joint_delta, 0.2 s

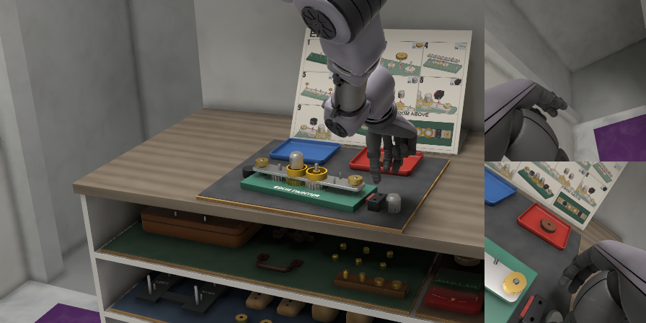R joints -44 51 93 -3 -24 76, 262 -576 90, 0 1 -100, 87 -48 0, 46, tips 15 16 124, 23 77 125, 5 77 125, -11 40 66, -27 38 59. L joints 22 23 85 23 -70 -2, 592 424 229, 0 0 -100, -100 0 0, 96, tips 15 12 123, 26 -105 124, 5 -106 125, -16 -106 122, -40 -102 103. Torso joints 623. Base. Camera -985 -478 599, 92 13 -36, 11 -99 -7

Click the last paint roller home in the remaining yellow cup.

R528472446517536451499t500500500i500500500m500500500r500500500l500500500 L500500500499500500500 B500500500
